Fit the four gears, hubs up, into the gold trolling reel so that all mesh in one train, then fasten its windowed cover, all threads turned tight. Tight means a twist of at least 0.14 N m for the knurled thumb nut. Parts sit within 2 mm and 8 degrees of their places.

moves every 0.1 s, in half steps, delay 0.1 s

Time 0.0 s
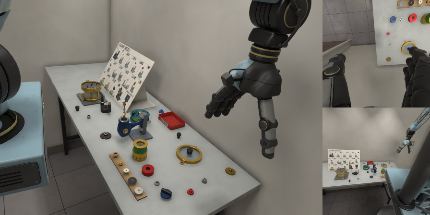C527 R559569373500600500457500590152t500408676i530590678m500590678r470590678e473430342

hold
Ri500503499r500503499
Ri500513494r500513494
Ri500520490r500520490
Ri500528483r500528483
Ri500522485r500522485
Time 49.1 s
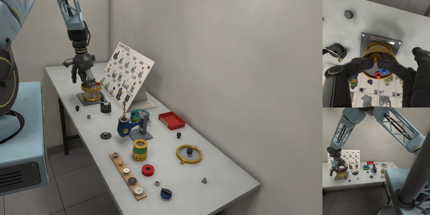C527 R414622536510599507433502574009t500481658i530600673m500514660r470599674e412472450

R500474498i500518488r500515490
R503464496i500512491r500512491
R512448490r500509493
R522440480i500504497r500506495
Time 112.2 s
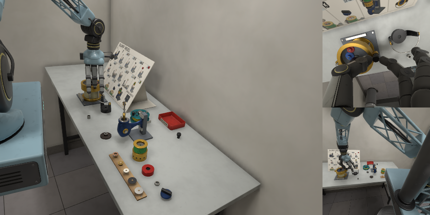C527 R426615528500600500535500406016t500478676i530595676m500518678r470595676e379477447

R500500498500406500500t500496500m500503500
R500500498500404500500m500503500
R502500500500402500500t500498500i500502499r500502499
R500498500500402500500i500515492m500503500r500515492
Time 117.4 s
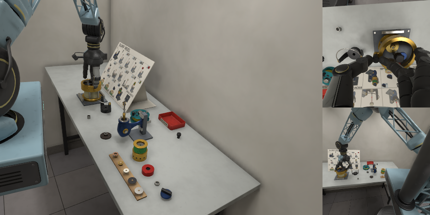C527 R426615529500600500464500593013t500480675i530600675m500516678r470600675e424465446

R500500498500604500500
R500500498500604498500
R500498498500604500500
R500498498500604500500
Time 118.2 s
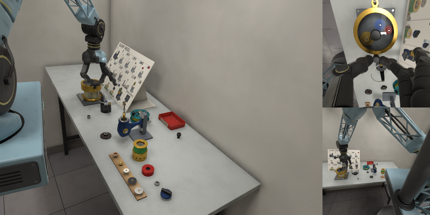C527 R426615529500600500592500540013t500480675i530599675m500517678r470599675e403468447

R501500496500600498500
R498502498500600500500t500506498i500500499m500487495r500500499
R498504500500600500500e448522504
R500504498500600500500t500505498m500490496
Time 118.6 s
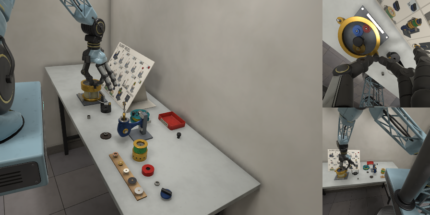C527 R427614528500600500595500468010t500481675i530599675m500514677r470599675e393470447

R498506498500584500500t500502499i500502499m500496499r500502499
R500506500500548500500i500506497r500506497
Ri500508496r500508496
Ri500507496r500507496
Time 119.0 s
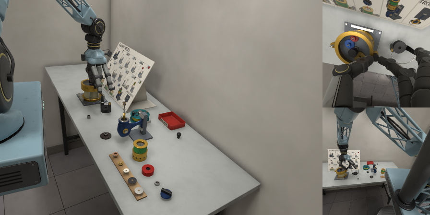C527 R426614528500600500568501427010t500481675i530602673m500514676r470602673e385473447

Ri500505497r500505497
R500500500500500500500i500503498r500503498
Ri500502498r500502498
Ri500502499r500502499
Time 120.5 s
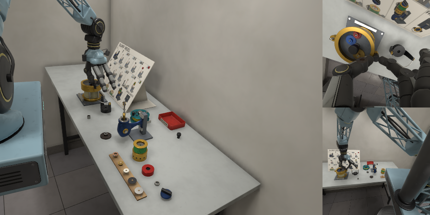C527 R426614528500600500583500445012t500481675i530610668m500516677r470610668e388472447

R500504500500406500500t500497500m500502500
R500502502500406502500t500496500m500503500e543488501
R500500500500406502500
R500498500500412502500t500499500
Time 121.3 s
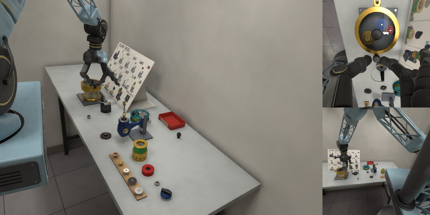C527 R427615529494600496585507552020t500477675i530610668m500520677r470610668e407469448

Ri500503498m500501500r500503498
hold
Rt500499501i500514489m500502501r500514489
R502498500500504500500t500502501
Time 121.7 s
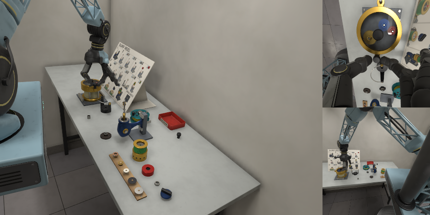C527 R427616529492600494584510554019t500478675i530612667m500520677r470612667e409470449

R502498502500506500500
R502500502500510500500t500504500
R500500500500514500500t500501500m500496499
R500500498502518500500t500508497i500498502m500485495r500498502
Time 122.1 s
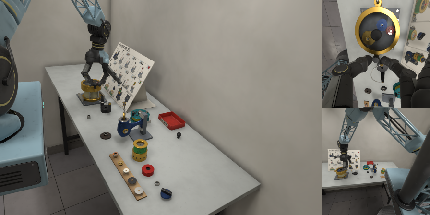C527 R427615529492600494586510550020t500478676i530624658m500522678r470624658e409470449

R502500500502522500500t500517493i500495505m500473488r500495505
R502500500500530500500t500523489i500491507m500467483r500491507
R500500500500536500500i500492507m500469484r500492507
R500502500500538500500t500524490i500492506m500468484r500492506
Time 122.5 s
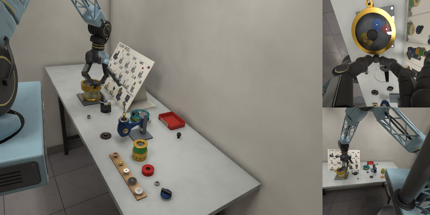C527 R427615529491599496593510535013t500480675i530619662m500516676r470619662e408469449

R502502498500538500500t500523490i500492506r500492506
R503504496500538500500t500521491i500492505m500468483r500492505
R502504498500538498500i500492505m500467483r500492505
R500506500500538498500
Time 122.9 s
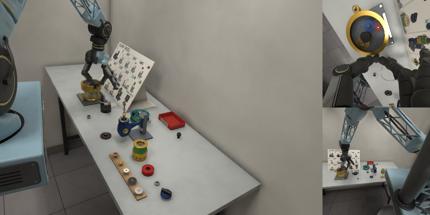C527 R427615529490599499599511509011t500482674i530610669m500516677r470610669e406469448

R500508500500538500500i500494504m500469484r500493504
R500508498500538500500t500517493m500472486
R500508498498538500500t500514495i500498501m500477490r500497501
R500508498498540498500t500510497i500503498m500483493e471508500
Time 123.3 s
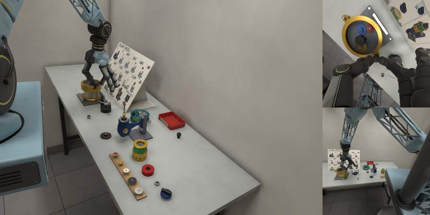C527 R427615529489599502598511482009t500483674i530603673m500515676r470602674e403468447

R500510498500540498500t500506498i500505496m500489496r500502498e469508500
R500510498500538498500t500503499m500495498r500506497
R500510498500538500500t500501500i500506496m500497499r500509495
R498510498498538500500i500507495m500497499r500510494
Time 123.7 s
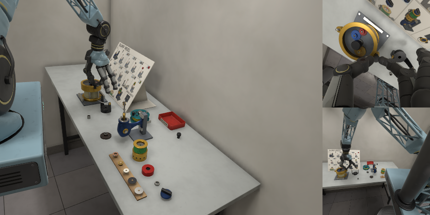C527 R427615529491599505589510455010t500482674i530605671m500515676r470603672e398468447

R499508496498538500500i500507495r500508494
R499508496498540500500i500506496r500506496
R497508495500540500500r500504497
R498508498500538500500
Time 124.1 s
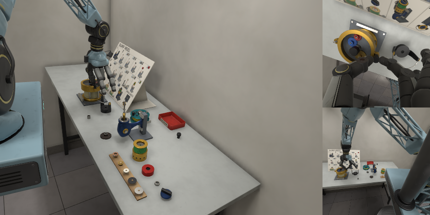C527 R427615529492599507573510432013t500481675i530613666m500517677r470613666e394469446

R498506498500538500500
R498504498498538498500t500505499m500493498
R498504498498538498500i500499501m500492497r500499501
R498504498500538500500t500507498i500498501m500491497
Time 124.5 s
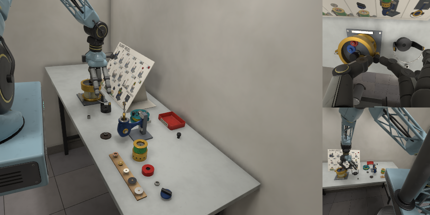C527 R427615528495599509551510415014t500480675i530615664m500517677r470615664e389470446

R498504498500534500500t500507498i500497502m500490497r500498502e471510500
R498504498500522500500t500508497m500488496r500497502
R498504498
Rt500510497i500498502m500486495r500497502
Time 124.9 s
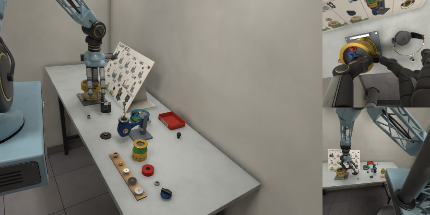C527 R427615528497599510531510405013t500480675i530613666m500517677r470613666e384471445

Rt500510496i500497502m500485494r500498501
R498504498498502500500t500511496m500484494r500497502
R498504498498512500500t500512496i500497501m500483493
R498504498500524500500t500512495i500498501m500482492r500497502
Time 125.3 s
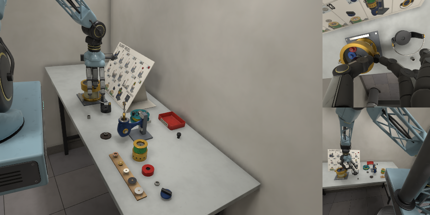C527 R427615528497599510530510405013t500481675i530610668m500517677r470610668e384471445

R498504498500530500500t500513495i500498502m500481492
R498504498500530500500i500498502m500480491r500497502
R498504498498530500500t500514495i500497502m500479491
R496504497498528500500t500514494i500498501m500477490r500497502
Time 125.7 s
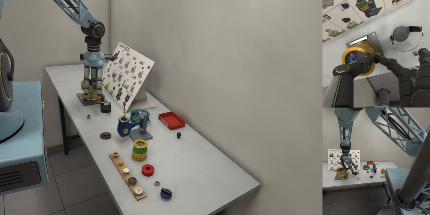C527 R427615528499599510511511401012t500481675i530608670m500516677r470607670e380473445

R494504499498518500500t500515494i500498501m500476489r500497501
R496504497500508500500t500516494i500497501m500475489r500497501
Rm500474488r500498501
Rt500517493i500497502m500473487r500498501
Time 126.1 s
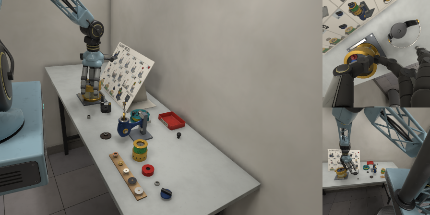C527 R427615528500599510497510401011t500482675i530604672m500516677r470603672e378474445

R500500500500500500500
Ri500497502m500473487r500497502
Rt500514494m500475488
Rt500506498i500499500m500484493r500499500
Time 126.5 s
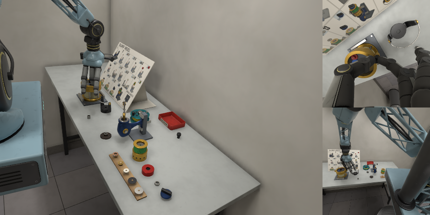C527 R427614528500599511497511401001t500488672i530602673m500512675r470601673e378473444

Rt500506498i500501499m500483492r500502499
R496510501500498500500t500505498i500503498r500503498
R494512501498494500500t500499500i500510494m500491496r500510495
R491514502494488501500t500490503i500516490m500503501r500516490
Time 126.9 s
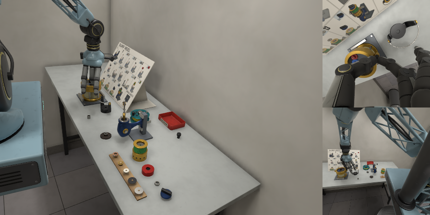C527 R427614528501599511497511401000t500489672i530601673m500512676r470602673e378473444

R491510504485484501500t500486504i500516489m500510503r500516489
R491508504480476500500t500484505i500514490m500512503r500514489
R493508503484462499500t500483505i500510492m500511502r500510492
R500504498494446499500t500488503m500504501
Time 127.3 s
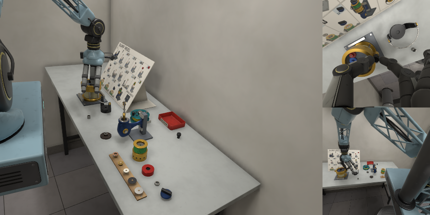C527 R426615528500600503508503400016t500480674i530619662m500520678r470619662e378476447

R502498498500424500500t500497501
R502498498500408500500t500502500m500499500
R500500502500402500500t500504499e543480501
R502500500500402502500
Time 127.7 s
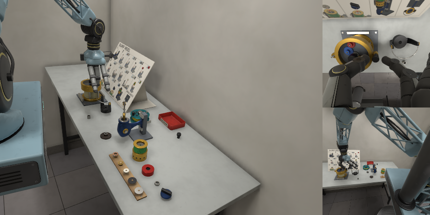C527 R426615528500600500557500418029t500472677i530624657m500524679r470625657e385474447

R500498500500402502500
R502498500500402500500
R500500500500402500500
R498500500500402500500
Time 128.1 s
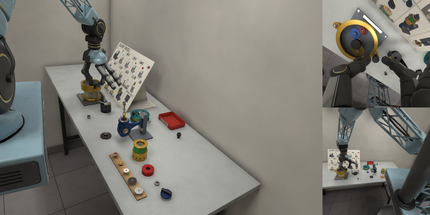C527 R427615529500600500597500476026t500474676i530625657m500524678r470625657e395470447

R500498500500402502500e543488499
R502500500499412504500
R502504500493438513500
R504504503490466518500
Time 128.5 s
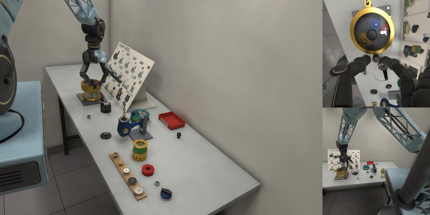C527 R426615529500600499590501544026t500474676i530625657m500524678r470625657e404467447

R504502503493488513500
hold
hold
hold
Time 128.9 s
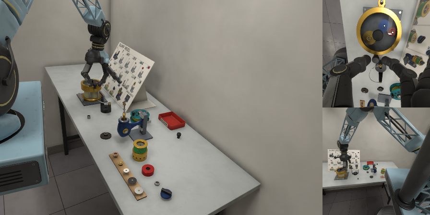C527 R427615529492599494581510557026t500474676i530625657m500524678r470625657e412469449

hold
R502500498500504500500t500501500m500498500
R502500498500506500500t500505500m500495500
R502500498500510500500m500494500
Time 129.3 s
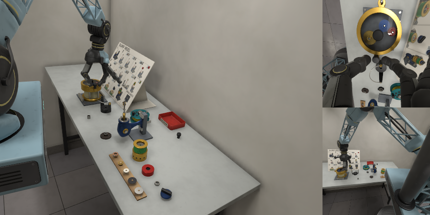C527 R427615529492599494582510556026t500474676i530625657m500523678r470625657e412469449

R500498500500514500500t500505500m500494500
R500498500500518500500t500500499m500494500
R502500500500522500500t500499500m500494500
R502500498500530500500t500506498i500499501m500492497r500499501
